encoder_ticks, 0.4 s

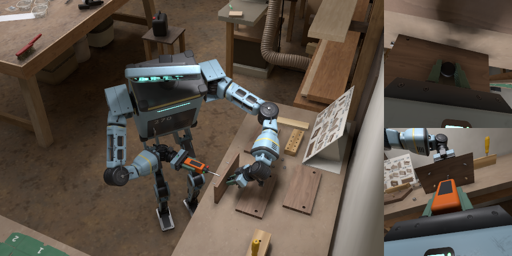R joints 76 22 -123 125 -61 -81 -79, 321 41 843, 78 63 1, 63 -78 -2, 42. L joints 106 37 -97 75 128 -86 -108, 479 167 846, -53 -45 -72, 64 -77 1, 30. Torso joints 405. Base. Camera 1560 -361 2312, -70 22 -68, 35 94 -5
2917,2303,649,3467,1350,1123,1148,42,3250,2463,947,2900,3506,1069,817,30,405,0,0,2048

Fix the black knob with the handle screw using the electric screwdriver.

2923,2300,655,3462,1359,1130,1150,32,3245,2462,944,2912,3507,1075,821,0,405,0,0,2048
